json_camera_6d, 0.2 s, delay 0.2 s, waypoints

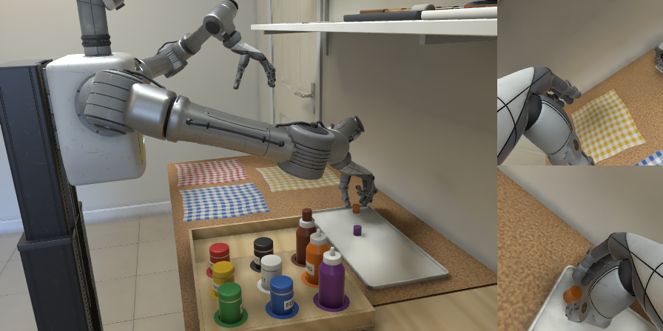R 325 110 1301, 3 95 31, 97 -11 24, 35, tips 14 25 134, 26 77 135, 7 77 135, -10 43 71. L 19 -270 1426, 4 95 31, -97 12 -23, 104, tips 9 10 133, 25 -112 135, 6 -113 135, -11 -113 131. Base. Camera 568, -4 -95 -32
{"right": {"position": [0.325, 0.110, 1.301], "rotation": [-0.258, -0.296, 0.920, 0.966, -0.109, 0.236], "gripper": 0.035, "thumb": [0.014, 0.025, 0.134], "index": [0.026, 0.077, 0.135], "middle": [0.007, 0.077, 0.135], "ring": [-0.010, 0.043, 0.071]}, "left": {"position": [0.019, -0.270, 1.426], "rotation": [0.256, 0.295, -0.921, -0.966, 0.118, -0.231], "gripper": 0.104, "thumb": [0.009, 0.010, 0.133], "index": [0.025, -0.112, 0.135], "middle": [0.006, -0.113, 0.135], "ring": [-0.011, -0.113, 0.131]}, "base": [0.000, 0.000, 0.000]}

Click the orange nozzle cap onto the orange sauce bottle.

{"right": {"position": [0.325, 0.121, 1.305], "rotation": [-0.258, -0.298, 0.919, 0.966, -0.113, 0.235], "gripper": 0.036, "thumb": [0.014, 0.025, 0.134], "index": [0.025, 0.078, 0.135], "middle": [0.007, 0.077, 0.135], "ring": [-0.010, 0.043, 0.071]}, "left": {"position": [0.019, -0.270, 1.426], "rotation": [0.256, 0.295, -0.920, -0.966, 0.119, -0.231], "gripper": 0.104, "thumb": [0.009, 0.010, 0.133], "index": [0.025, -0.112, 0.135], "middle": [0.006, -0.113, 0.135], "ring": [-0.011, -0.113, 0.131]}, "base": [0.001, 0.000, 0.000]}
